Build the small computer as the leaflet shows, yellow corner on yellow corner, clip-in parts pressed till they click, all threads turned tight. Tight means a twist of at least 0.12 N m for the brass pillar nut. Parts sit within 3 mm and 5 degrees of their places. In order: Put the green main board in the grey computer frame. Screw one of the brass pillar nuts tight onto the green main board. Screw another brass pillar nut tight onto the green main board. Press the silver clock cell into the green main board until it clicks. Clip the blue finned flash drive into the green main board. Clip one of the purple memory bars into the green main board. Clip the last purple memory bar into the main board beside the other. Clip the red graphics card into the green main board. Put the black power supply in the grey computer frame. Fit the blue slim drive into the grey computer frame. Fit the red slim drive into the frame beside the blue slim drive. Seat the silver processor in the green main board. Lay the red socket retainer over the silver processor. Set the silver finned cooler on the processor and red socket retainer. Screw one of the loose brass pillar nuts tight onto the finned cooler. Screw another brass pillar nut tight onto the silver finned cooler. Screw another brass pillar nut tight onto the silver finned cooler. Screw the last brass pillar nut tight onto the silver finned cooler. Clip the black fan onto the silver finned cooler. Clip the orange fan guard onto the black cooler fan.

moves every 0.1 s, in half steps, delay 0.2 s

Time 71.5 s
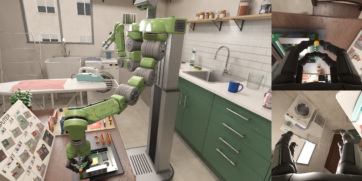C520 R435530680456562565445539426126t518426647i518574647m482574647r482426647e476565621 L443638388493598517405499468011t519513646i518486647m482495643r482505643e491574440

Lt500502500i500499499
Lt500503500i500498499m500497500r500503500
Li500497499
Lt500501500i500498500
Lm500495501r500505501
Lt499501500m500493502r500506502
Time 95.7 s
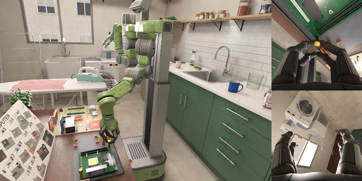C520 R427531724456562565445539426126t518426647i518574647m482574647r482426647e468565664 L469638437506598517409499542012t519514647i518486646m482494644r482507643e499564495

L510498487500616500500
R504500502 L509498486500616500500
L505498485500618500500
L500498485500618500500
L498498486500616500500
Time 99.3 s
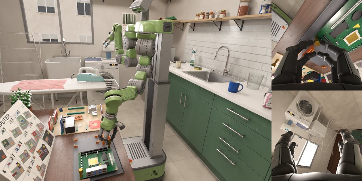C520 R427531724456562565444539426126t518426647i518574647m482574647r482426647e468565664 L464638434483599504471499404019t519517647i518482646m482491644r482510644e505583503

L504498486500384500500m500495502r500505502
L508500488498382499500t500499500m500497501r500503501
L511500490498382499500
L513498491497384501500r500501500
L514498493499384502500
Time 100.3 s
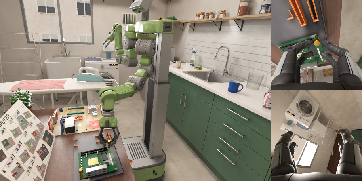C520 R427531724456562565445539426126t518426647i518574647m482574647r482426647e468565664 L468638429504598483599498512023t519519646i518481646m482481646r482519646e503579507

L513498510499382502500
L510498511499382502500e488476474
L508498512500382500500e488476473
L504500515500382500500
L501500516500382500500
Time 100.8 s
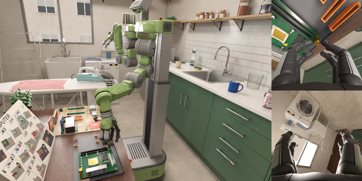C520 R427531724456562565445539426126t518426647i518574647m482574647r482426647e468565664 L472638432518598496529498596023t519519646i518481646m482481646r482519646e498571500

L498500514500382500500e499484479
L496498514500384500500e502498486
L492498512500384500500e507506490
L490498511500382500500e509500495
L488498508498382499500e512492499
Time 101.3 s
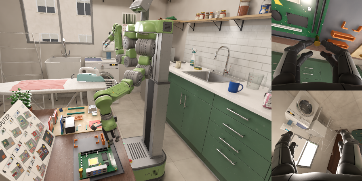C520 R427531724456562565445539426126t518426647i518574647m482574647r482426647e468565664 L471638436512598513432499573023t519519646i518481646m482481646r482519646e498568495

L489498504498390499500e512500503
L494500504499430502500e509506504
hold
L501498498500496500500
hold
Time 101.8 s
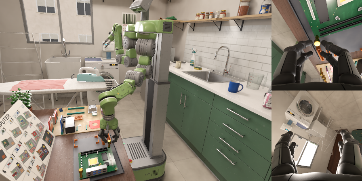C520 R427531724456562565444539426126t518426647i518574647m482574647r482426647e468565664 L468638437498598517400499498023t519519646i518481646m482481646r482519646e501568496

L502498501500500500500
L502498501
Lt500498500i500502500m500502500r500498500
Lt500495500i500504500m500505500r500496500
L502498501500502500500
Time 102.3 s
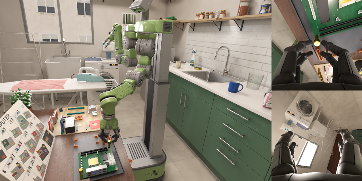C520 R427531724456562565445539426126t518426647i518574647m482574647r482426647e468565664 L468638437498598518400499498023t519519646i518481646m482481646r482519646e500568496

L502498501500504500500t500495500i500504500m500505500r500496500
L502500501500504500500t500501500i500504500m500505500r500496500
Li500501500r500496500
L504500500500510500500t500496499i500503499m500503499r500497499
L509498500500548500500t500491497i500508497m500507497r500494497
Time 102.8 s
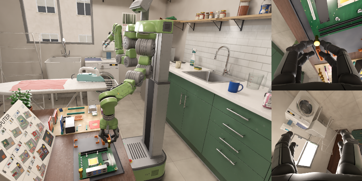C520 R427531724456562565445539426126t518426647i518574647m482574647r482426647e468565664 L468638437499598518400499500015t519515647i518484647m482487647r482514646e500568496

L512498497500590500500t500488496i500513495m500511495r500490495
L513500495500612500500
L514498493500616500500i500513495r500493497
L513498491500616500500r500494498
L510498487500616500500
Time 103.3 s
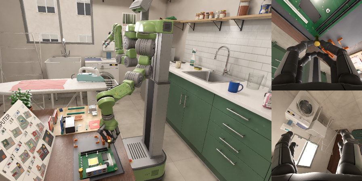C520 R427531724456562565445539426126t518426647i518574647m482574647r482426647e468565664 L470638436510598515420499560013t519514647i518486646m482495644r482507644e498571496

L507498485501618498500
L504498486501618498500
L502498486500616500500
L500500487502616501500
L497498488500616500500
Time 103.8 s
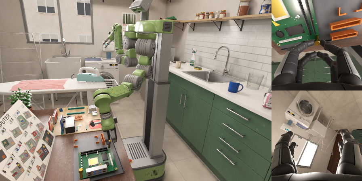C520 R427531724456562565445539426126t518426647i518574647m482574647r482426647e468565664 L472638432519598499511498599013t519515647i518486646m482495644r482507644e499578500

L493498490500618500500
L491498491500618500500
L490500493500616500500
L489498495500616500500
L487498499500618500500
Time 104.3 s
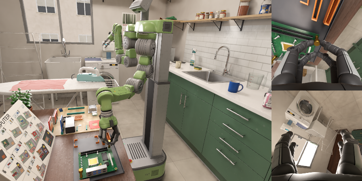C520 R427531724456562565445539426126t518426647i518574647m482574647r482426647e468565664 L469638429509598484591498540012t519514647i518486646m482495644r482507644e502585506

L488500501502618501500
L489500506502618501500
L490498507500616500500
L491498509500616500500
L492498512500618500500
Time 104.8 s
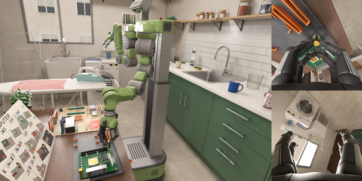C520 R427531724456562565445539426126t518426647i518574647m482574647r482426647e468565664 L465638430491598485581498441012t519514647i518485646m482495644r482507644e505588507

L496498514502618501500
L500498515502618501500
L502498514500618500500
L505498513500616500500
L509498513500616500500
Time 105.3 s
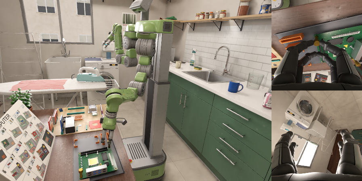C520 R427531724456562565445539426126t518426647i518574647m482574647r482426647e468565664 L464638433483598500489498401012t519514647i518485646m482495644r482507644e504588503

L512498512500616500500
L513498510501610498500
L509498504501570498500
L505498503500528500500
hold
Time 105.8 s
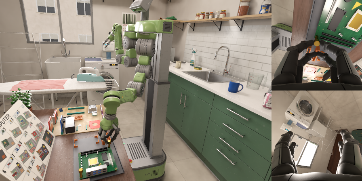C520 R427531724456562565445539426126t518426647i518574647m482574647r482426647e468565664 L466638436490599514414498448012t519514647i518486646m482495644r482507644e502586498

L502498501
Lt500492497i501510496m500504498r500496498
L502498501500498500500t500497499i500503499m500501499r500499499
L500498500500490500500t500501500i500499500m500499500r500501500
L496498498500452500500t500501500i500499500m500499500r500501500
L494498495500410500500t500502500i500498500m500498500r500502500
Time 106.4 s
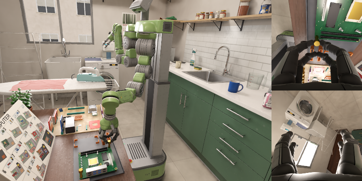C520 R427531724456562565445539426126t518426647i518574647m482574647r482426647e468565664 L466638437492599515409499458014t519515647i518485646m482494644r482507644e502586497

L491498491499388502500t500502500i500498500m500498500r500503500
L494500489499384502500t500504499i500496499m500496500r500504500
L497500488500382500500t500503500i500497500m500495501r500505501
L498500486500382500500i500499500m500492502r500506502
L500498485498382499500m500492502r500506502
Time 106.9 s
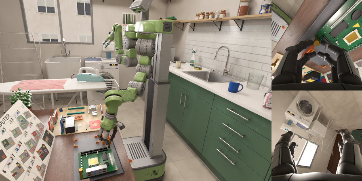C520 R427531724456562565444539426126t518426647i518574647m482574647r482426647e468565664 L464638434483598504470498405021t519519647i518482646m482491644r482511644e504587503

L504498486497384501500r500505502
L508498488499384502500t500499500m500496501
L511500490500382500500
L513500491500382500500r500501500
L514500493498384499500r500501500
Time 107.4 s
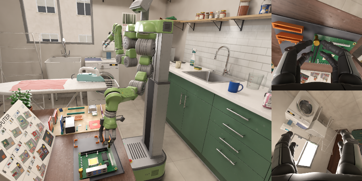C520 R427531724456562565444539426126t518426647i518574647m482574647r482426647e468565664 L465638430488598487568498427022t519519647i518481646m482482646r482518646e505586507

L515498496498384499500
L515498500500382500500e486490491
L516498503499382502500
L515498505499384502500
L515498507500384500500
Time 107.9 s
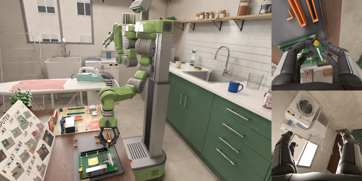C520 R427531724456562565445539426126t518426647i518574647m482574647r482426647e468565664 L469638429506598483597498523022t519519647i518481646m482481647r482519647e502583506

L513500510500382500500
L509500513500382500500
L507498514498382499500
L505498513500382500500
L502498514500382500500
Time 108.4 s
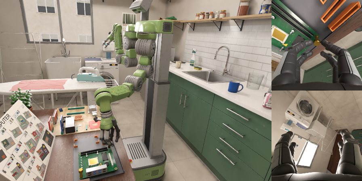C520 R427531724456562565445539426126t518426647i518574647m482574647r482426647e468565664 L471638431517598495539498592022t519519647i518481646m482481647r482519647e499577501

L500498515500384500500
L496498514500384500500e502476486
L492498512497382501500e505484489
L490500511497382501500e509496495
L488500508500382500500e510494498
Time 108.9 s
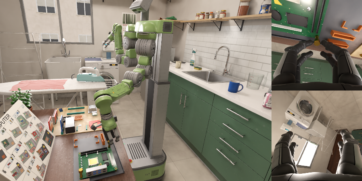C520 R427531724456562565445539426126t518426647i518574647m482574647r482426647e468565664 L471638435514598512440498580022t519519647i518481646m482481647r482519647e498569496

L489500504500390500500
L493498501500430500500
L499500502500472500500
hold
hold
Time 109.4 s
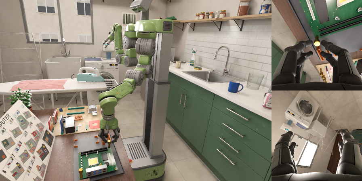C520 R427531724456562565444539426126t518426647i518574647m482574647r482426647e468565664 L468638437499598518400499498022t519519647i518481646m482481647r482519647e500566495

L502498501499502502500t500496499i500502500m500503500r500497500
L502498501499504502500t500494499i500504500m500505500r500495500
L502498501500504500500t500494500i500504500
Lt499500500i500504500m500505500r500495500
L502500501500502500500t500501500i500505500m500504500r500495500
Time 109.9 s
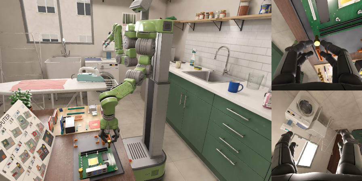C520 R427531724456562565445539426126t518426647i518574647m482574647r482426647e468565664 L468638437498598517400498499018t519516646i518483646m482483647r482517647e500566496

L504500502500510500500t500496498i500504498m500504498r500496498
L509500500500548500500t500492497i500509496m500508496r500493496
L512498497500590500500t500489496i500512495m500511495r500490495
L513498495500612500500
L512498492500618500500e491524505
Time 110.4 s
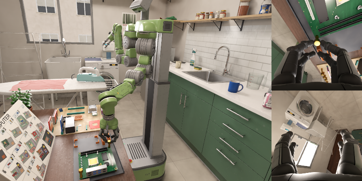C520 R427531724456562565444539426126t518426647i518574647m482574647r482426647e468565664 L469638437503598517402499522013t519515646i518486646m482492644r482508644e499567495

L514498489500618500500i500512495m500505498
L510498487500616500500
L507498485501616498500
L504498486501616498500
L502498486500616500500
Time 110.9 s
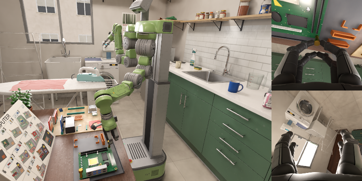C520 R427531724456562565444539426126t518426647i518574647m482574647r482426647e468565664 L472638434517598507470499595013t519514646i518486646m482494643r482507643e498574498

L498498486502618501500
L495498487500618500500
L492498488500616500500
L491498491500616500500
L490498493500616500500
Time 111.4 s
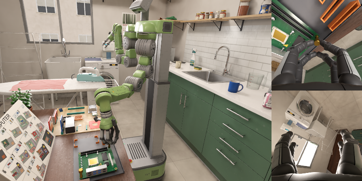C520 R427531724456562565444539426126t518426647i518574647m482574647r482426647e468565664 L471638430515598489567498574013t519514646i518486646m482494643r482507643e500581504

L488498497500618500500
L487498499500618500500
L488498503500618500500
L489498506502616501500
L489498508502616501500
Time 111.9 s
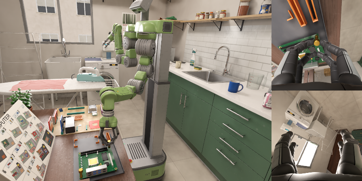C520 R427531724456562565445539426126t518426647i518574647m482574647r482426647e468565664 L467638429500598482599498489013t519514646i518485646m482494643r482507643e503586507

L491498509500618500500
L494498513500618500500
L498498514500616500500
L500498515500616500500
L502498514501618498500
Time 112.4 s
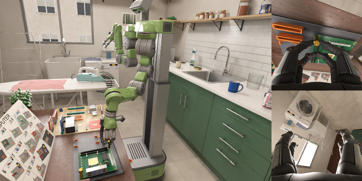C520 R427531724456562565445539426126t518426647i518574647m482574647r482426647e468565664 L464638432484598493531498405013t519514646i518485646m482494644r482507643e505588505

L507498514501618498500
L509498513502616501500
L512498512502616501500
L514498509500610500500
L509498504500570500500
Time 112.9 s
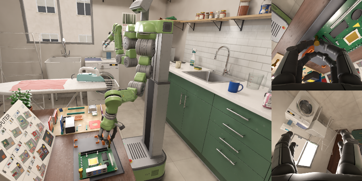C520 R427531724456562565445539426126t518426647i518574647m482574647r482426647e468565664 L464638435485598509442498419013t519514646i518485646m482494644r482507643e503586500

L505498503500528500500
hold
Li501512495
Lt500493498i501509497m500504499r500496499
Lt500498499i500503499m500501499r500499499
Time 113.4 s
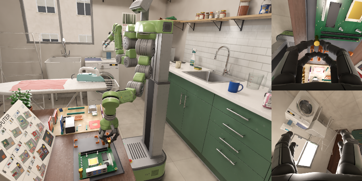C520 R427531724456562565444539426126t518426647i518574647m482574647r482426647e468565664 L466638437491598515409498459013t519514646i518485646m482494644r482507643e502586497

L502498501500490500500t500501500i500499500m500499500r500501500
L496498498500448500500t500501500i500499500m500499500r500501500
L492498494498404499500t500501500i500498500m500498500r500502500
L492498489498380499500t500502500i500497500m500497500r500503500
L492498488500376500500t500503500i500497500m500497500r500503500
L496498485499376502500
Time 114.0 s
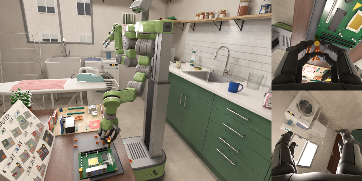C520 R427531724456562565445539426126t518426647i518574647m482574647r482426647e468565664 L465638436486599510436498423017t519516647i518483646m482492644r482508644e504586501

L499500484499378502500i500499500m500494501r500506501
L502500486499376502500m500493502r500507502
L506498487498376499500m500493502
L510498489498376499500m500495502r500504502
L513500491500378500500m500497501r500503501
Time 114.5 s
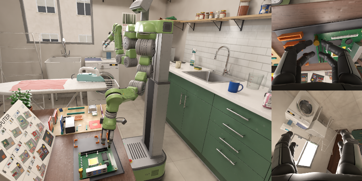C520 R427531724456562565445539426126t518426647i518574647m482574647r482426647e468565664 L464638431485598491540498409022t519519647i518481646m482485645r482515645e505586507

L515500492499376502500
L516500494500376500500m500499500
L516498499498376499500
L517498501498376499500
L517500506500376500500
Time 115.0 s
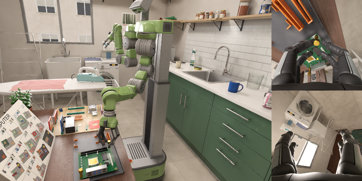C520 R427531724456562565445539426126t518426647i518574647m482574647r482426647e468565664 L467638429501598483600498495022t519519647i518481646m482481646r482519646e503583507

L515498507499376502500
L513498510497376501500
L510498511498376499500
L508498515500376500500
L504498515499376502500
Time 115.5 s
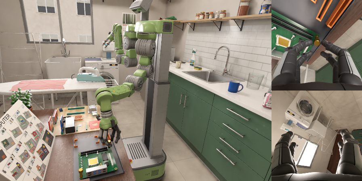C520 R427531724456562565445539426126t518426647i518574647m482574647r482426647e468565664 L471638430516598491559498581022t519519647i518481646m482481646r482519646e500577503

L501500516499376502500
L498498514500384500500
L498498510500424500500
L501498503500470500500
hold
